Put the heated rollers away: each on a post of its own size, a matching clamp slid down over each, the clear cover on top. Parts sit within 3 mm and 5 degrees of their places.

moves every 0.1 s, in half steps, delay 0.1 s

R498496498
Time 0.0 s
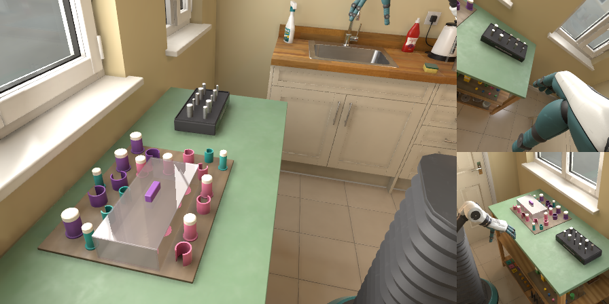C534 R628547542500600500408500538096t515488623i521606624m504606625r487607622l472604602e707547503

hold
Ri501500500r500489501l500498501
Ri502500500m501500500r500458494l502476507
Ri502500500m502500500r502437467l506446496
Rm502500500r503450448l507439468
Rr502477457l505462455
Rl501489465
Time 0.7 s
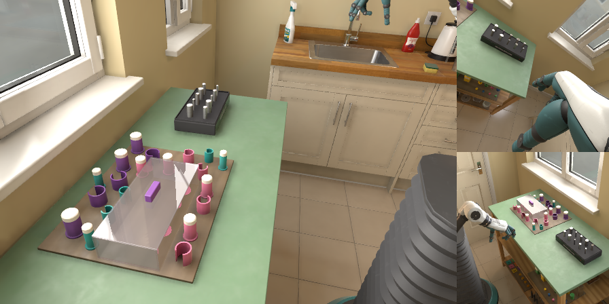C534 R628547542500600500408500538096t515488623i523606624m506606625r490540580l478541586e707547503

Rl500500486
Rr500500498l501500497
R498490498r500500498l501500498e500494500
R498476498r500500498e507472495
R500462498r500500498l500500498e513448492
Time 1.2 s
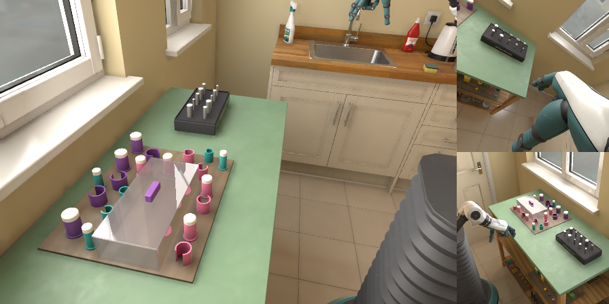C534 R628546542500600500408500538096t515488623i523606624m506606625r490539569l479538562e708544503

R498458498e514440490
R496472497r500501499l500501499e507458495
Rr500501499
Rl500501499
Rr500501499
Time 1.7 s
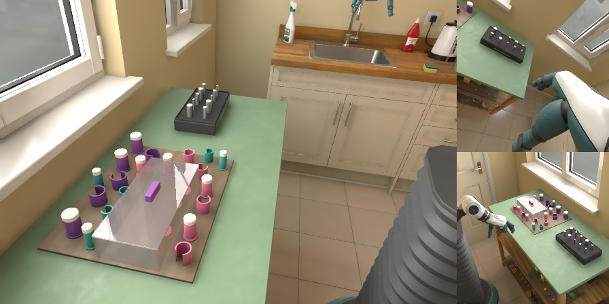C534 R628540541500600500408500538096t515488623i523606624m506606625r490540567l479539560e710535501

hold
hold
hold
R490506496
R472534497500498498500
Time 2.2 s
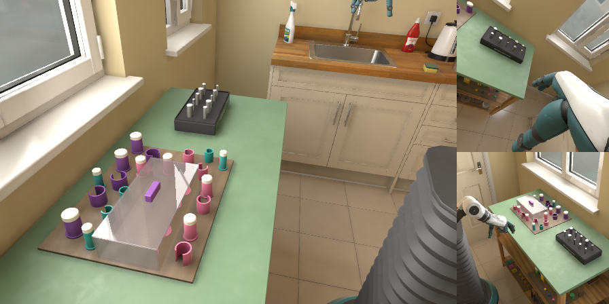C534 R628540542500600500408500538096t515488623i523606624m506606625r490540566l479539560e709536502

R448574495499494494500e475528516
R431608490497492491500e476532512
R426628480497490491500e471552515
R430630470495490495500e469570515
R446610471496492497500e476562508
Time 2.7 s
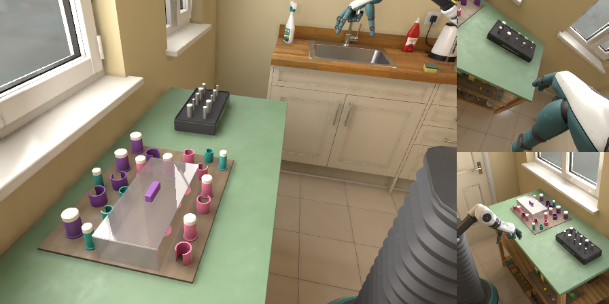C534 R614565539505600498406506532096t515488623i523606624m506606625r490540566l479539560e702548505

R467572476498494500500e483540503
R486534486e492520501
R495506493e496506499
R498496498500500500500e498502500
Re498500500
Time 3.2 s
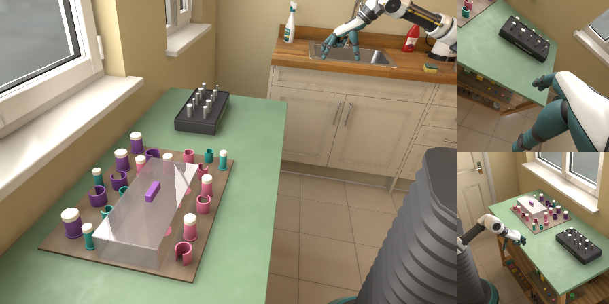C534 R608578535506600496405507529096t515488623i523606624m506606625r490540566l479539560e701554506

hold
R495504503500502500500t500508501i500489501m500492500e494524501
R487522518502510502500t500512501i500485501m500488500e465570500
R476546535501520504500t500513501i501487500m500488500
R469572541503530505500t500512500i501489500m500488500
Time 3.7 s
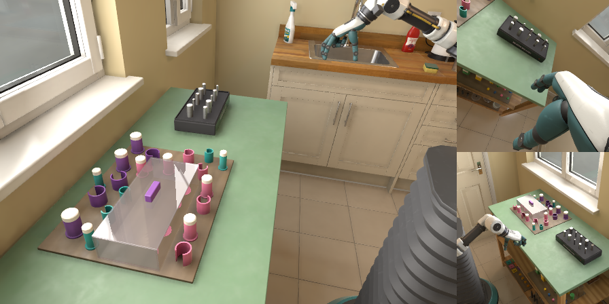C534 R607581538505600496406506533083t515497624i523593625m506597625r490540566l479539560e695565506

R470586544505538505500t500513500i500488500m500488500
R478594535506540503500t500512500i500488500m500488500
R486598526504542503500t500512500i500488500m500488500
R494600513504542503500t500510500i500495500m500489500
R497594504506538501500t500503500i500496500m500495500
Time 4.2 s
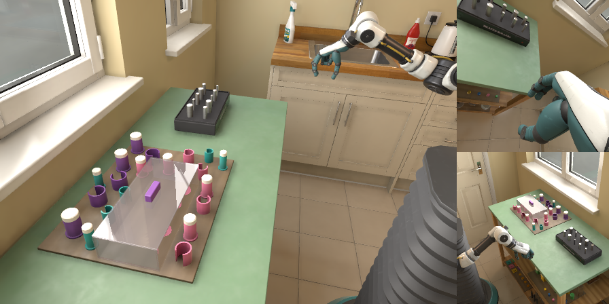C534 R601605547501600497422502562046t515516624i524575625m506578625r490540566l479539560e686588499

R500572498506530501500t500502500m500496500
R501544494504520501500m500499500
R501518496t500508499i499495499m500495499r500500498l500500499
Rt500501500i500499500m500499500r500499500l501500500
R500498498t500501500i500501500
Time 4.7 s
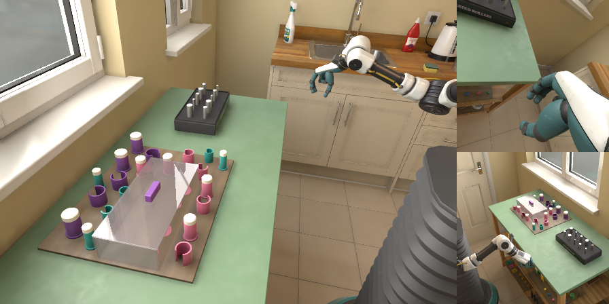C534 R601619548500600500435500576034t515522624i523571625m506571625r490540565l478539559e684598494

Rr500500501l500500501
Rm500501500
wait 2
R499492496
hold
R501494496
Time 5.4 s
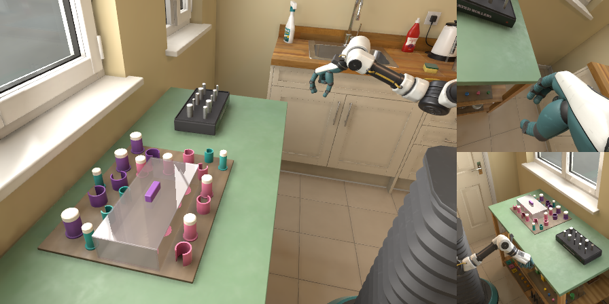C534 R600618547500600500435500576037t515521624i524573625m506573625r490540566l478539560e684598494

R501496496
hold
hold
B501500502
B503500508
B506500518
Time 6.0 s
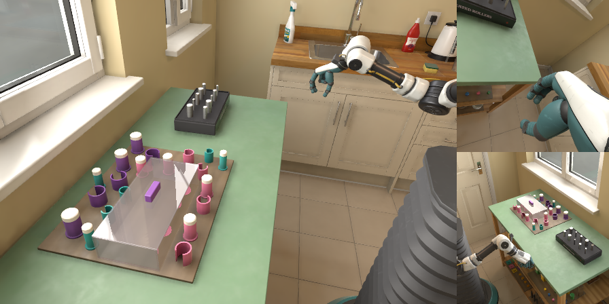C534 R600618547500600500435500576037t515521624i524573625m506573625r490540566l478539560e683597494

B509501528
B512501537
B515501545
B518501553
B520502560
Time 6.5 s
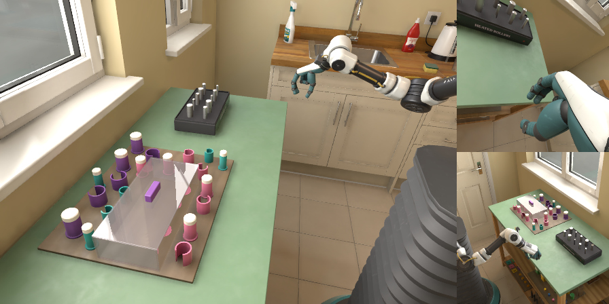C534 R573618539500600500425500567037t515521624i524573625m506573625r490540566l478539560e660598498

B522502567
B524502572
B525503576
B526503579
B527503582
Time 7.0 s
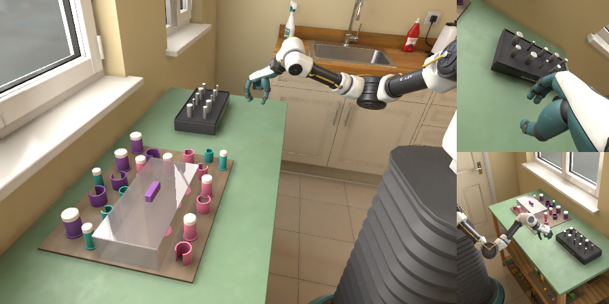C534 R523618513500600500411500545037t515521624i524573625m506573625r490540566l478539560e616598495

B527503581
B528503582
B527503581
R502496498500500500500 B526503579
R502496498 B524503574
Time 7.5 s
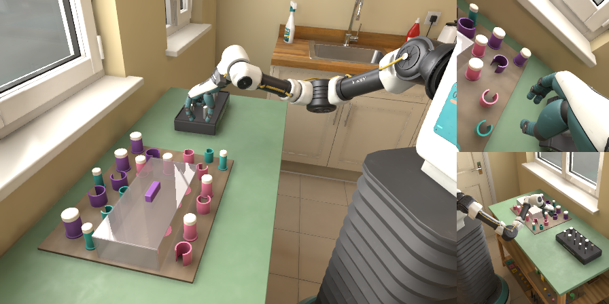C534 R476618468500600500401500516037t515521624i524573625m506573625r490540566l478539560e571598479

B523502568
B521502563
B518502556
B516501548
B513501541
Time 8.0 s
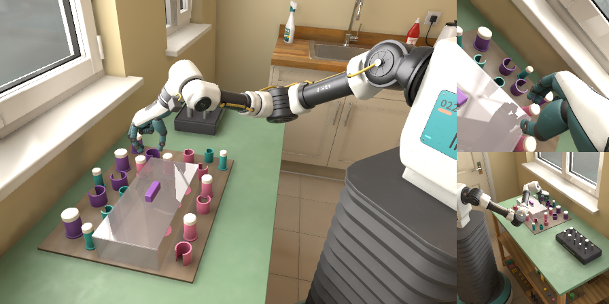C534 R450618423500600500400500492037t515521624i524573625m506573625r490540566l478539560e541597459

B510501532
B508500523
B505500513
hold
hold
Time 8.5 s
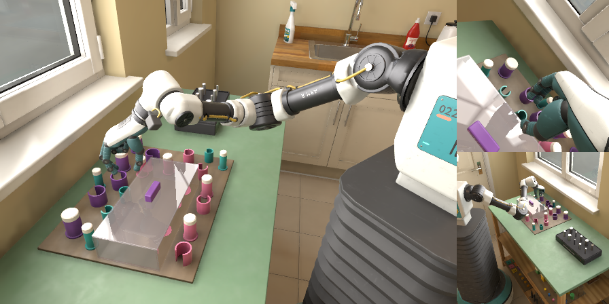C534 R443618405500600500401500483037t515521624i524573625m506573625r490540566l478539560e532597450

hold
hold
hold
R493500503500504500500
R484504512500510500500
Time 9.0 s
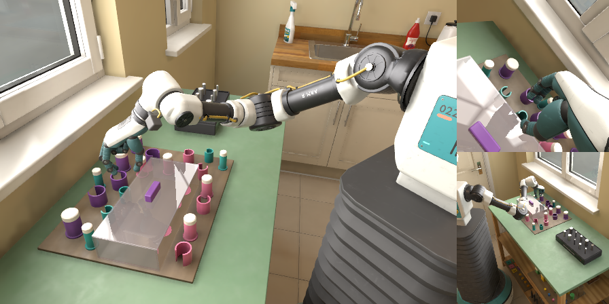C534 R443618405500600500401500483037t515521624i524573625m506573625r490540566l478539560e532598450

R467512525500520500500
R452518535500528500500
R440524541500536500500
R436526544502538502500
R436528546502540502500
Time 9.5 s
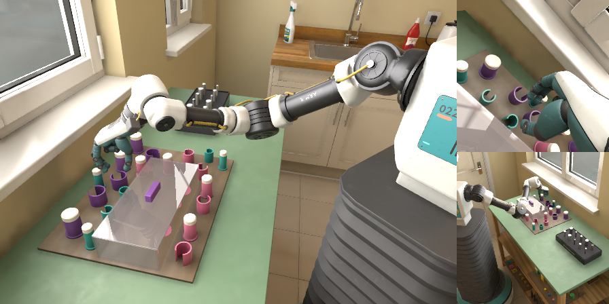C534 R432623414501600499400501506037t515521624i524573625m506573625r490540566l478539560e528601438

R438526546502538502500
R442522541502534502500
R452518535502530502500
R467512525502522502500
R481506515502514502500
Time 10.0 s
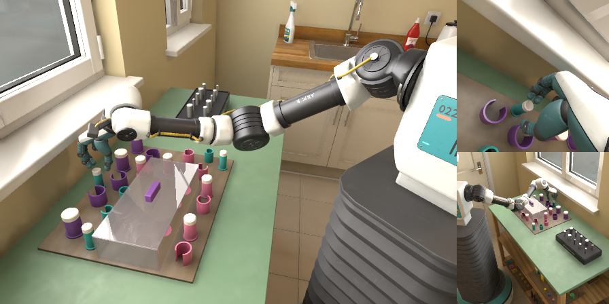C534 R417630424500600499406501534037t515521624i524573625m506573625r490540566l478539560e519596423

hold
hold
hold
hold
R502512500t500505500i500496500m500495500
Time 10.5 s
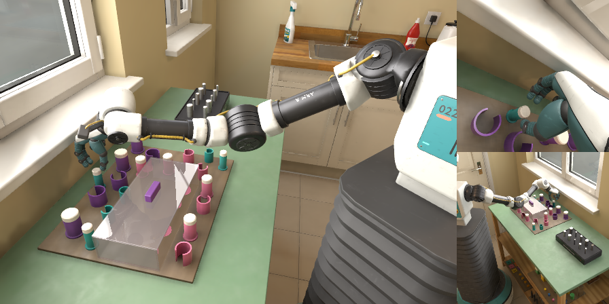C534 R415631425500600500407500538037t515521624i524573625m506573625r490540566l478539560e518595422

R502526500
R504532499i500496500m500495500
R504524499t500504500i500496500m500495500
R504512501500502500500t500504500i500496500m500495500
Rt500504500i500496500m500495500
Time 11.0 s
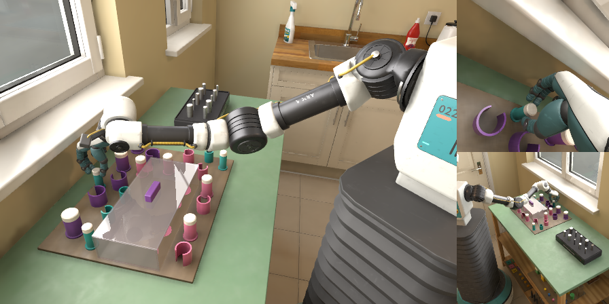C534 R415638425500600500407500538024t515527624i524567625m506566625r490540566l478539560e519597420

R504494501500500500500t500504500i500495500m500495500
Rt500504500m500495500
Rt500499500i500495500m500500499
Rt500502499i500499500m500498499
Rt500507498i500499499m500496498r500500499l501500499
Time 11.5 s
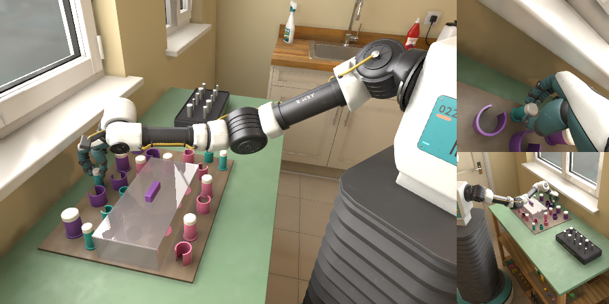C534 R415638425500600500408500538019t515528625i524561626m506562625r490540566l478539560e519596421

R504492499t501512497i499498499m500494499r500500497l501500497
R505478497500496500500t500510498i499497499m500495499
R507458495500492500500m500495498r500500497l501500497
R510426488500480500500t500508498i499496499r500500497l500500498
R516404478500468500500r500500497l500500498
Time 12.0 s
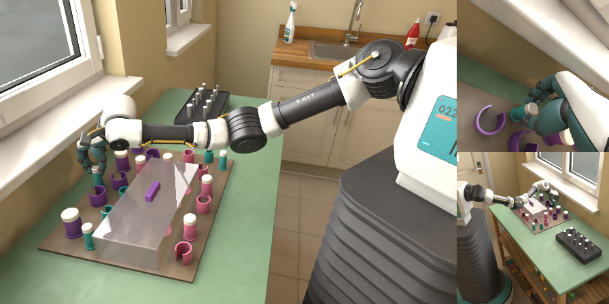C534 R416633425500600500406500535017t515531624i524562625m506562626r490540563l479540557e519596423

R518398475500462500500t500509498r500500497l500500498
R518408477500462500500t500510497i500496499m500494498r500500497l501501498
R513432482500472500500t500511497i500495499l500501498
R508456487500482500500t500512496m500493497r500501498l500501498
R505478493t500510497m499494497r500501498l500501498
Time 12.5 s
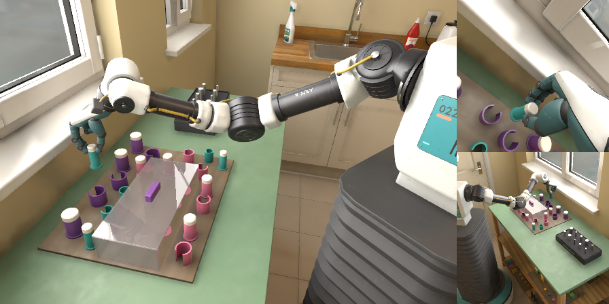C534 R419612419500600501400500507016t515531624i524562625m507562626r490540559l479541553e518592429

Rt500508498i499497499m499495498
R504494501498500500500r500501499l500501499
hold
R504496501r499502499
hold
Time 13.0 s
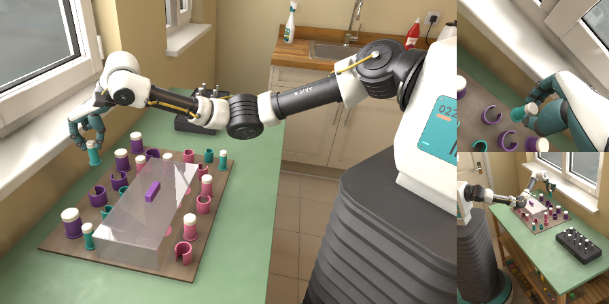C534 R419611419500600500400500505016t515530624i524562625m506561626r490542557l478542551e518591430

B499499498
B496496492
B492492484
B487487475
B482483467
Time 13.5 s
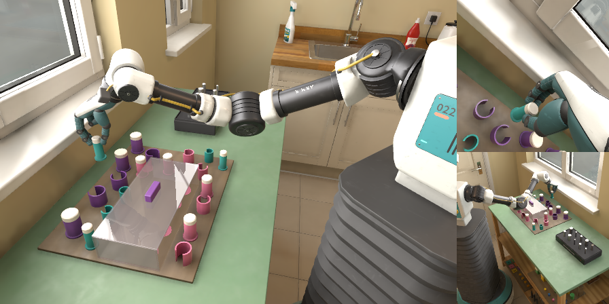C534 R422611431500600500400500509016t515530624i524562625m506562626r490543556l478542551e521591439

B478479459
B475476453
B472474448
B470473444
B468471440
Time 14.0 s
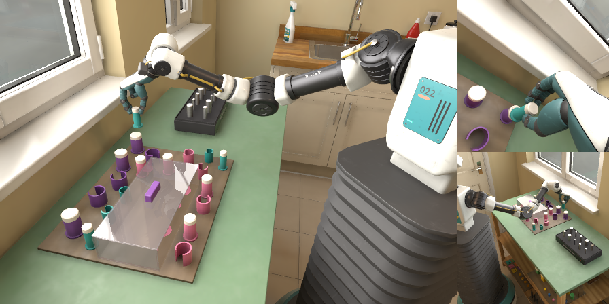C534 R439611485500600500404500527016t515530624i524562625m506562626r490543556l478542551e538591474

B468470440
B468470439
B468471440
B470472443
B472474447
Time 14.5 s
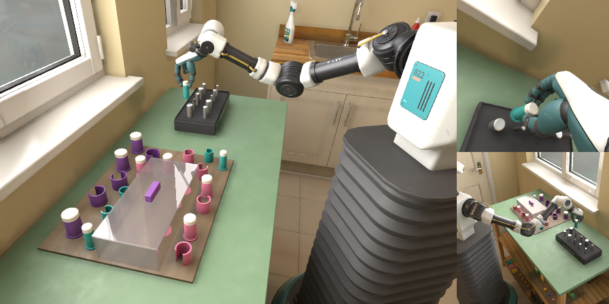C534 R474611544500600500412500548016t515530624i524562625m506562626r490543556l478542551e567591511

B474476452
B477479458
B482482465
B486486472
B490490481
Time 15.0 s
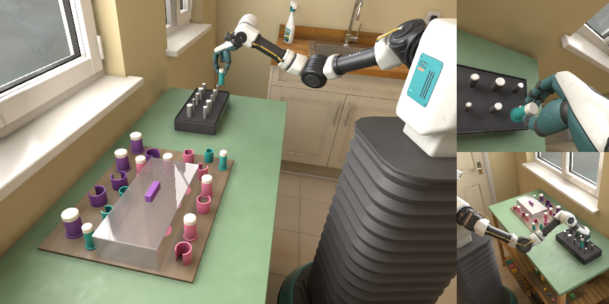C534 R504611579500600500420500560016t515530624i524562625m506562626r490543556l478542551e591591532

B495495490
hold
R497498495502500498500
hold
hold
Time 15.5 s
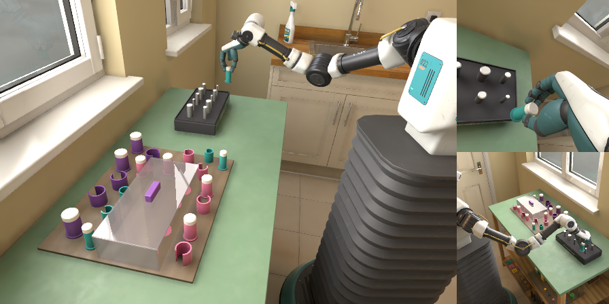C534 R507611582500600501421500561016t515530624i524562625m506562626r490543556l478542551e594591534

hold
hold
hold
hold
hold
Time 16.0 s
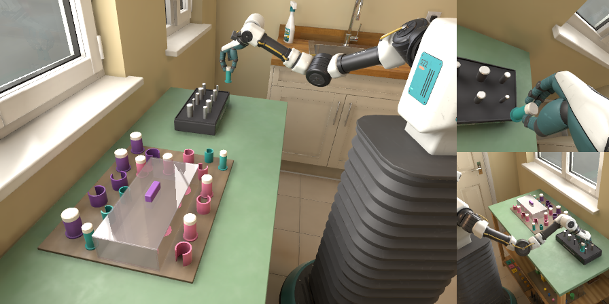C534 R507611582500600501421500562016t515530624i524562625m506562626r490543556l478542551e594591534

R490496496
R479498494
R461500491
R451502490
R455502488i499496499
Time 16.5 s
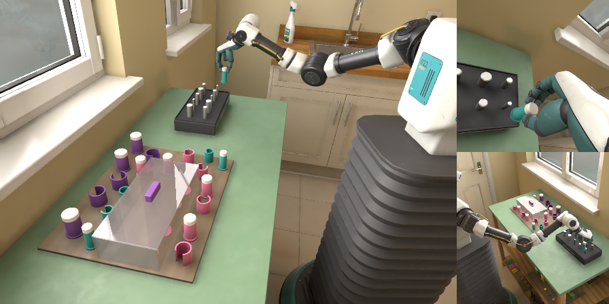C534 R500612581500600500421500561016t515530624i524562625m506562626r490543556l478542551e585588528

R469500491t500510497i499495498
R489504494t500509498
R499508496502500502500t500508498i500496499
R505516497
R502518498
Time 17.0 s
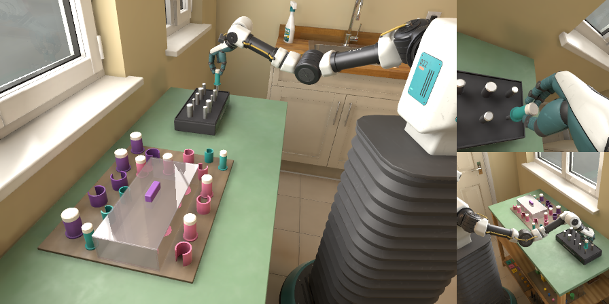C534 R495615580500600501421500561016t515530624i524561625m506561626r490543556l478542551e581587525

R502524498
R503530496
R503536496
R505538497
R504532499
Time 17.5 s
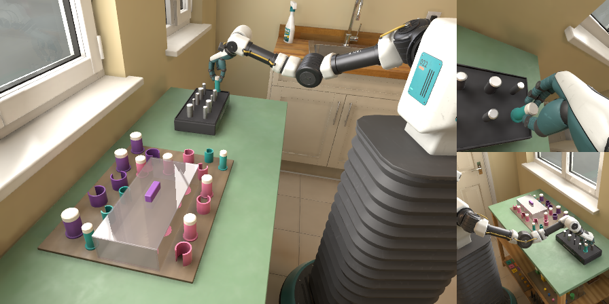C534 R495625580500600501421500561016t515530624i524561625m506561626r490543556l478542551e582590524

R504522499
R503510496
hold
hold
hold
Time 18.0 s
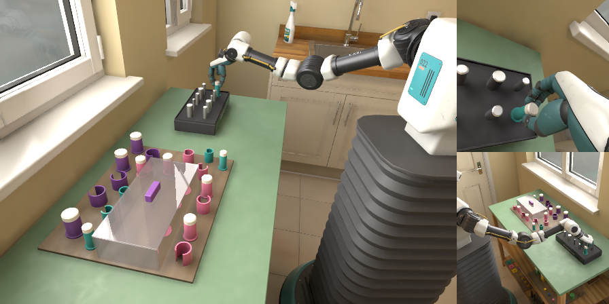C534 R495627580500600501421499561016t515530624i524561625m506561626r490543556l478542551e583591523

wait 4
R504494499500498500500t501504499i499498499m500498499
R504494499500496500500t501500500i500499500m500499500
R504492499502500500500t500498500i500502500m500502500
R503488496t500496500i500504500m500505500
R503480496500502500500t500490500i500511500m500512500r500499502l500499501
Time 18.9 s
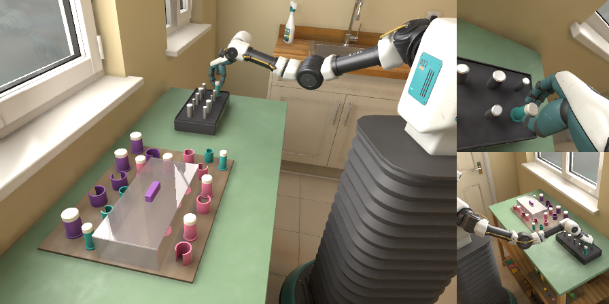C534 R495627580500600501421499561021t515528625i524563625m506564626r490543556l478542551e583591524

R503470496t500492500m500510500r500499504l501498505
R507454495500492500500t500496500m500506500l500499503
R508446491500482500500r500499506l501498503
R512458490500472500500l501498503
R512476486498466500500r500499505
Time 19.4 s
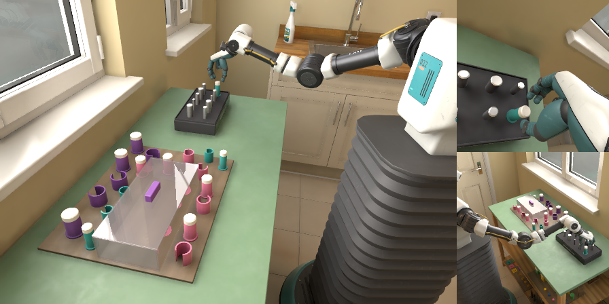C534 R496618579500600501416499555038t515521625i524573625m506573626r490541562l479539556e584589526

R512492486498464500500r500500502l500500502
R511500486498464500500r500500502l500500501
R510504488500468500500l500500501
R510502489500474502500l500500501
R510498491500482502500
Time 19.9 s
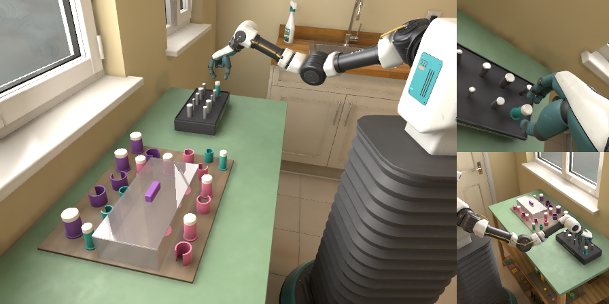C534 R498618577500600501404500527037t515521625i524573625m506573626r490540566l479538559e589589531

R507498493500490500500
hold
R503496496498498500500
hold
hold
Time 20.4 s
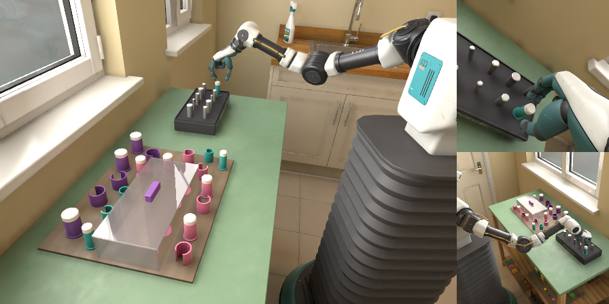C534 R499618576500600500402500520037t515521625i524573625m506573626r490540566l478538559e589589532

hold
hold
R502496498
B501500505
B503501514
B504502524
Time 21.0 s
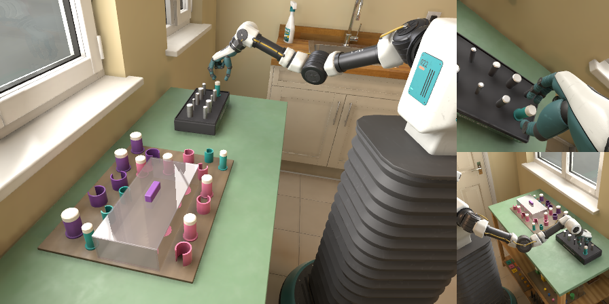C534 R496618573500600500402500519037t515521625i524573625m506573626r490540566l478538559e587589531

B506502533
B508503542
B510504550
B511504559
B512504565
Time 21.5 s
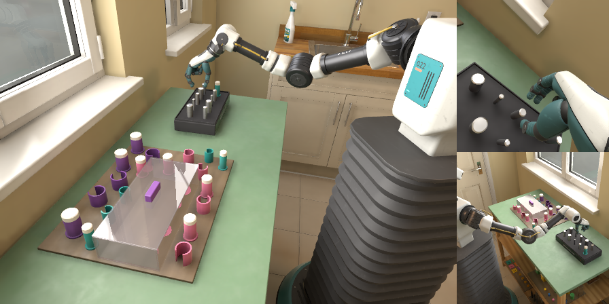C534 R470618545500600500400500502037t515521625i524573625m506573626r490540566l478538559e567589518

B513505571
B514506575
B515506579
B515506580
B515507582
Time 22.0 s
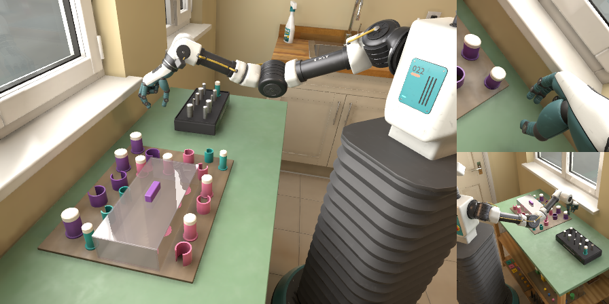C534 R438618487500600500403500474037t515521625i524573625m506573626r490540566l478539559e539589489

B515506580
B515506579
B514506577
B513506573
B512505567
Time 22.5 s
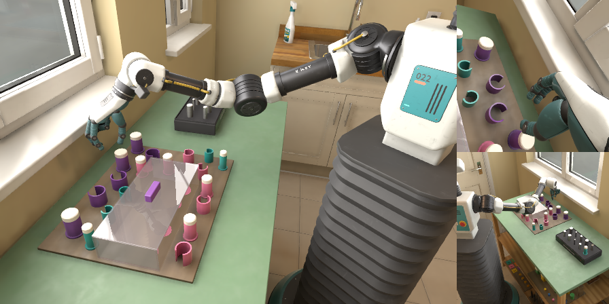C534 R424618422500600500415500447037t515521625i524573625m506573626r490540566l478539559e520589453

B511504561
B510504554
B509503545
B507502537
B505502527
